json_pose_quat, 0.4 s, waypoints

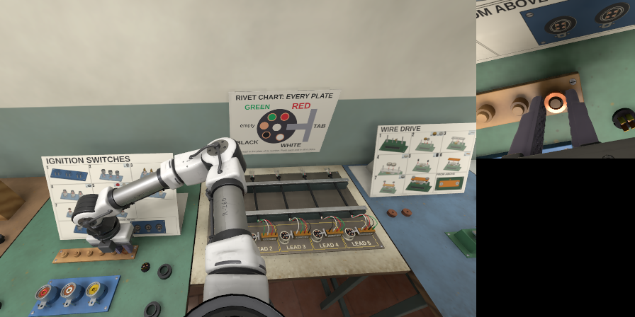R 553 355 30, 0 0 -100, 1 -100 0, 23. Base. Camera 254 -4 676, 75 -4 -66, -5 -100 0
{"arm": {"position": [0.553, 0.355, 0.030], "rotation": [0.002, -1.000, -0.006, -0.001], "gripper": 0.023}, "base": [0.000, 0.000, 0.000]}

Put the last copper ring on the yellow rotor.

{"arm": {"position": [0.552, 0.355, 0.042], "gripper": 0.015}}
